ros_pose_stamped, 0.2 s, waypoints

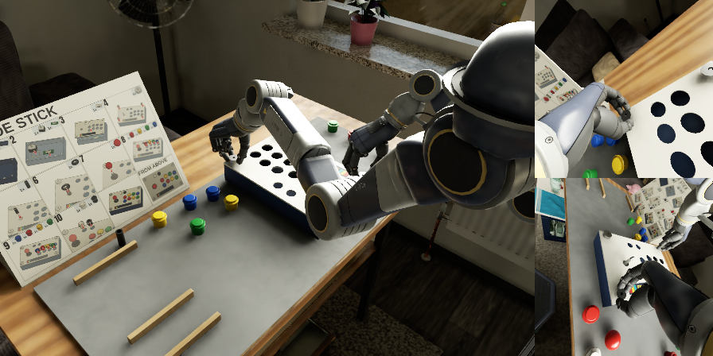R 357 -131 81, 0 -1 -100, 61 79 -1, 15, tips 13 32 123, 24 62 125, 6 62 124, -10 40 61, -21 40 55. L 621 33 79, -1 0 -100, -100 -5 1, 15, tips 17 -32 124, 24 -63 125, 6 -61 125, -10 -40 62, -21 -39 56. Base. Camera -35 630 715, 53 -58 -62, -73 -68 2
right_pose: {position: {x: 0.3568, y: -0.1310, z: 0.0813}, orientation: {x: 0.322, y: 0.947, z: -0.004, w: 0.000}}
right_gripper: {position: 0.0154}
right_thumb: {thumb_x: 0.0132, thumb_y: 0.0317, thumb_z: 0.1233}
right_index: {index_x: 0.0238, index_y: 0.0624, index_z: 0.1246}
right_middle: {middle_x: 0.0062, middle_y: 0.0619, middle_z: 0.1243}
right_ring: {ring_x: -0.0099, ring_y: 0.0403, ring_z: 0.0613}
right_little: {little_x: -0.0208, little_y: 0.0398, little_z: 0.0552}
left_pose: {position: {x: 0.6213, y: 0.0334, z: 0.0789}, orientation: {x: 0.723, y: -0.691, z: -0.004, w: 0.003}}
left_gripper: {position: 0.0154}
left_thumb: {thumb_x: 0.0171, thumb_y: -0.0315, thumb_z: 0.1238}
left_index: {index_x: 0.0237, index_y: -0.0628, index_z: 0.1250}
left_middle: {middle_x: 0.0060, middle_y: -0.0610, middle_z: 0.1247}
left_ring: {ring_x: -0.0098, ring_y: -0.0400, ring_z: 0.0623}
left_little: {little_x: -0.0207, little_y: -0.0392, little_z: 0.0560}
base: {forward: 0.0000, left: 0.0000, turn_left: 0.000}

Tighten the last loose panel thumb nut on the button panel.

right_pose: {position: {x: 0.3573, y: -0.1313, z: 0.0826}, orientation: {x: 0.519, y: 0.854, z: -0.006, w: 0.003}}
right_gripper: {position: 0.0002}
right_thumb: {thumb_x: 0.0192, thumb_y: 0.0557, thumb_z: 0.1143}
right_index: {index_x: 0.0218, index_y: 0.0504, index_z: 0.1206}
right_middle: {middle_x: 0.0052, middle_y: 0.0499, middle_z: 0.1193}
right_ring: {ring_x: -0.0099, ring_y: 0.0403, ring_z: 0.0583}
right_little: {little_x: -0.0208, little_y: 0.0398, little_z: 0.0532}
left_pose: {position: {x: 0.6219, y: 0.0327, z: 0.0822}, orientation: {x: 0.554, y: -0.833, z: 0.000, w: 0.002}}
left_gripper: {position: 0.0003}
left_thumb: {thumb_x: 0.0161, thumb_y: -0.0515, thumb_z: 0.1168}
left_index: {index_x: 0.0216, index_y: -0.0518, index_z: 0.1220}
left_middle: {middle_x: 0.0058, middle_y: -0.0507, middle_z: 0.1200}
left_ring: {ring_x: -0.0098, ring_y: -0.0400, ring_z: 0.0593}
left_little: {little_x: -0.0202, little_y: -0.0399, little_z: 0.0542}
base: {forward: 0.0000, left: -0.0001, turn_left: 0.000}
